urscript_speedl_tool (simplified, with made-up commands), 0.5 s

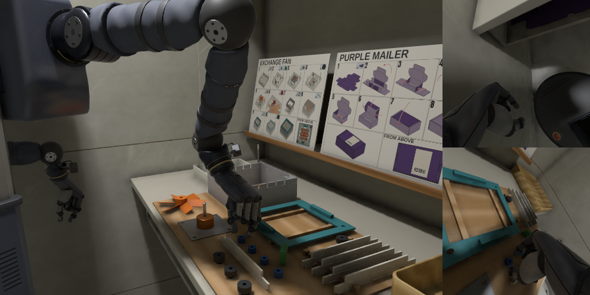R 37 352 717, -10 98 -14, 82 1 -58, 11, tips 15 28 124, 16 64 125, 6 44 74, -10 40 66, -21 39 59. L -518 452 1039, -25 91 -31, -48 -40 -78, 10, tips 15 -29 125, 15 -64 125, 6 -44 74, -10 -40 66, -22 -39 60. Base. Camera 1189, -1 22 98, 100 3 0

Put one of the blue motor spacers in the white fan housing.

right: speedl(in_tool([0.002, -0.003, 0.017, -0.01, -0.01, 0.02]), a=5)
right: rq_move(222)
right: set_thumb([0.000, 0.000, 0.000])
right: set_index([0.000, 0.000, 0.000])
right: set_middle([0.000, 0.000, 0.000])
right: set_ring([0.000, 0.000, 0.000])
right: set_little([0.000, 0.000, 0.000])
left: speedl(in_tool([0.000, 0.000, 0.000, 0.00, 0.00, 0.00]), a=5)
left: rq_move(228)
left: set_thumb([0.000, 0.000, 0.000])
left: set_index([0.000, 0.000, 0.000])
left: set_middle([0.000, 0.000, 0.000])
left: set_ring([0.000, 0.000, 0.000])
left: set_little([0.000, 0.000, 0.000])
set_base([0.000, 0.000, 0.000])
